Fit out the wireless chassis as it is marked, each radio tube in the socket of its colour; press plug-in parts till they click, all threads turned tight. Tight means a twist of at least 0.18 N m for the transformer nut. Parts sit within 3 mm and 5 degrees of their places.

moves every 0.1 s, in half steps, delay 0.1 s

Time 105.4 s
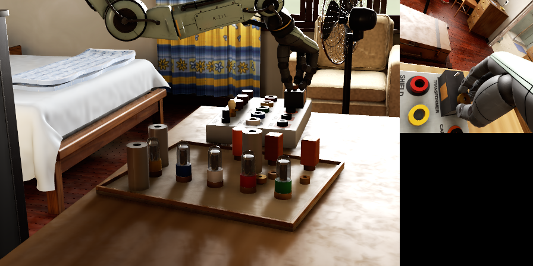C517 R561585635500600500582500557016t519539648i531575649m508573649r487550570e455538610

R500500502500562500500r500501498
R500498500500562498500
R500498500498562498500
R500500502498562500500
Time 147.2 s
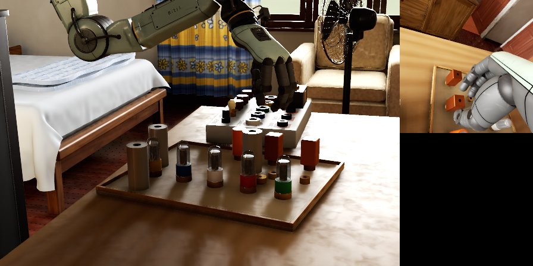C517 R536578554500600500556500417038t519528649i531584650m508584650r487549579e437548598

R468498400498518500500
R468500402498518500500
R471500404498518500500
R472502410498516500500
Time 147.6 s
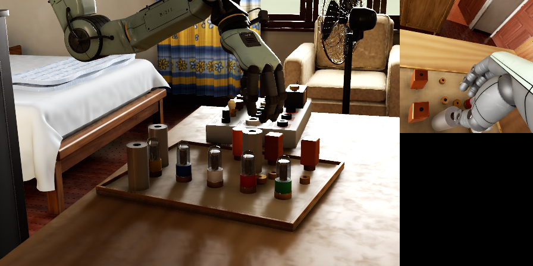C517 R529578532500600500545501411038t519528649i531584650m508584650r487549579e437547591

R476502419498514500500
R478504431498512500500
R483504442498508500500
R488508460498504500500
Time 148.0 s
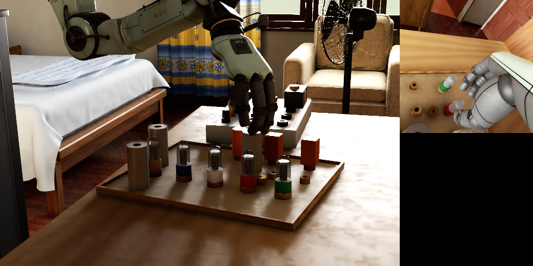C517 R523578515499600500536500407038t519528649i531584650m508584650r487549579e438545584

R491516477500502500500
R496516491
hold
hold
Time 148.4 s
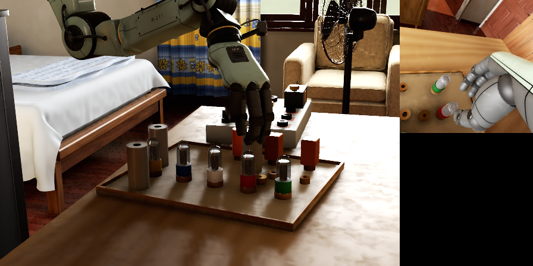C517 R522581510499600500535501406038t519528649i531584650m508584650r487549579e437544582

R498502500
R500512500
R500524502498500498500
R501534504
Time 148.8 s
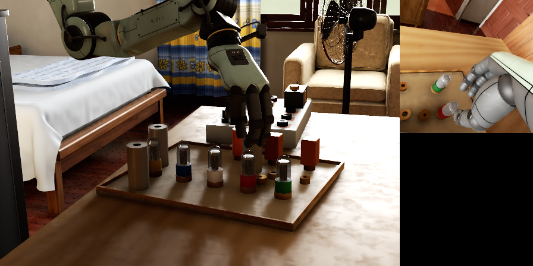C517 R522583510499600500535500406038t519528649i531584650m508584650r487549579e437544582

R500542502
R500542500
R500538500t500502500i499499500m500498500
R500530500t500505500i499496500m500495500
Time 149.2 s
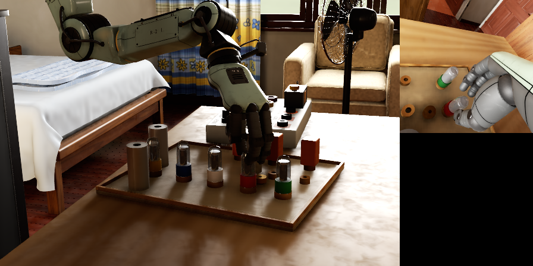C517 R522592510500600499535499406038t519528649i531584650m508584650r487549579e435546583

R498522500m500495500
R498512500t500504500i500496500m500495500
Rt500504500i500496500m500495500
Rt500504500i500496500m500495500
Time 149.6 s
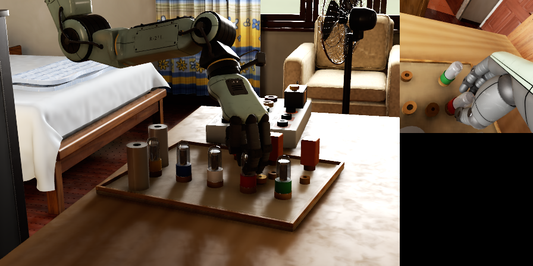C517 R522596510500600499535499406027t519533649i530580650m508578650r487549579e435546584

Rt500504500i500496500m500495500
Rt500499500i500496500m500495500
Rt500501500i501500500m500499500
R500496500t501513497i499496499m500495498r500500499
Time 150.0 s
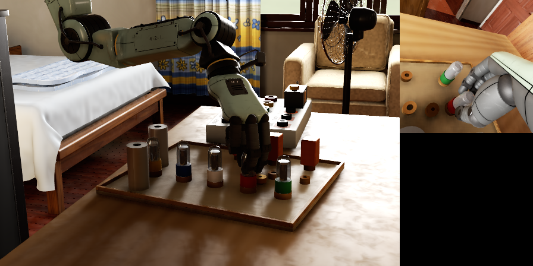C517 R522596510500600499535499406022t519534649i531575650m508573650r487549579e435546584

R500480500t503526492i498491497m500491495r500500496
R502460502t504532488i498486495m499486493
R504442507t503530489i498485495r500500496
R503430518i498484495m499485493r500500497
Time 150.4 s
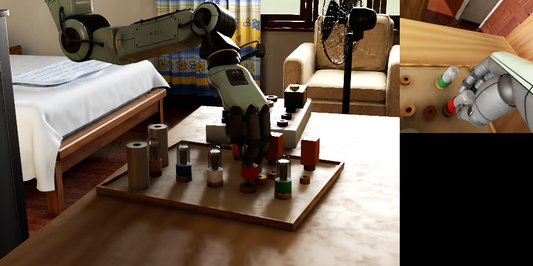C517 R522590511500600499535499406017t520538648i531576650m507573650r487549576e435546584

R506424542500492500500r500500497
R511428565500482500500r500501497
R515446585502476502500
R519464598502470502500r500501497
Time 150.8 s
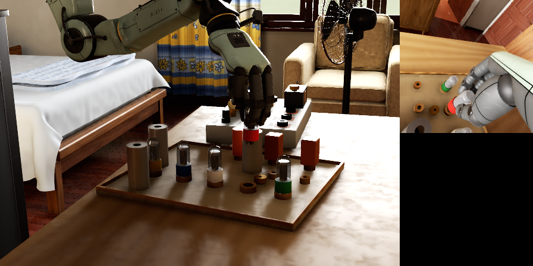C517 R524574521501600499543498410017t520538648i531575650m507572650r487549572e436546586

R521480604500466502500
R519492606500466502500r500501497
R519500606502466500500
R519504606502466500500
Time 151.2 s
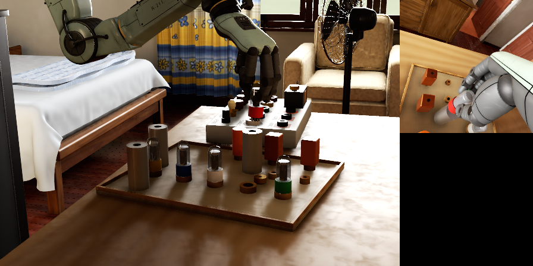C517 R528570544500600498564499423017t520538648i531575650m507572650r487550568e433549593

R519504606502466500500
R519506608502466500500
R519506608502466500500
R519506606502466502500
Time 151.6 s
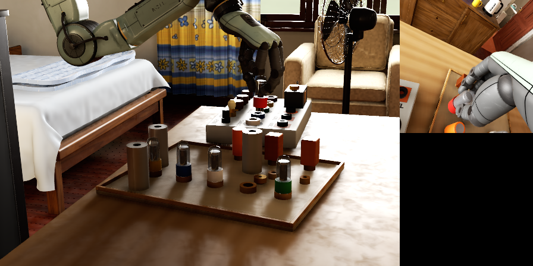C517 R533571568501600499581499442017t520538648i531575650m507572650r487551568e430551600

R519504604502466500500
R519504606502466500500
R519506606502466500500
R519504606502466500500
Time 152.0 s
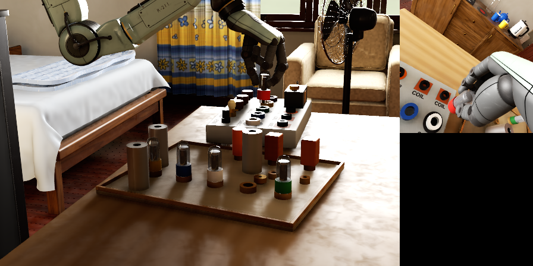C517 R537572592500600499594499465017t520538648i531575650m507572650r487551568e429551605

R519504606502466500500
R519506604502466500500t502530489r499501500
R519508604502466500500
R519508604502468500500
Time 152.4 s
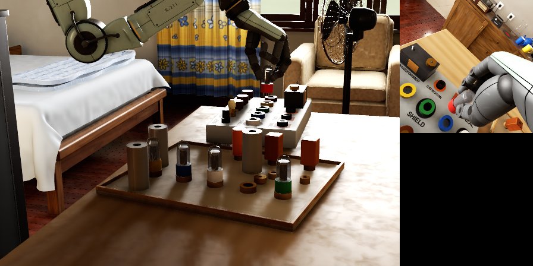C517 R541573615500600499600500490017t519538648i531575650m507572650r486551568e431551609

R521508604502468500500
R518510602502468500500
R516512593502470500500
R514514583502474500500
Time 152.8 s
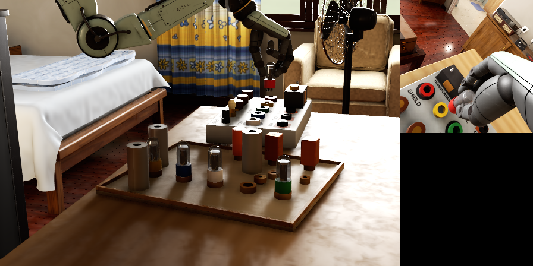C517 R545576638500600500599500515017t519538648i531575650m507572650r486552568e436549615

R514516569502480500500
R510516553502486500500
R507520533
R503522518
